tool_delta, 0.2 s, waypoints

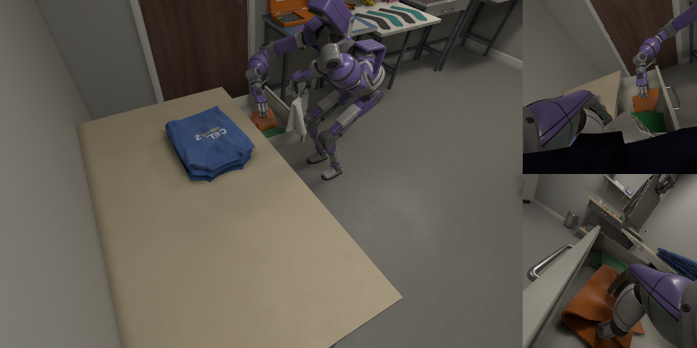R 27 1005 1420, 7 98 -21, 28 -22 -93, 58, tips 15 10 124, 21 83 125, 4 84 125, -13 84 122. L 175 684 1108, 0 100 0, 85 0 -52, 4, tips 14 -41 123, 20 -60 125, 5 -60 125, -13 -55 122. Base. Camera 1697, 1 73 69, 100 -2 0

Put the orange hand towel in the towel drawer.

R500501499504499500499t500501500i500500500m500500500r500500500 L500500500500500500496t504483493i500511496m500506498r500500500 B500500500
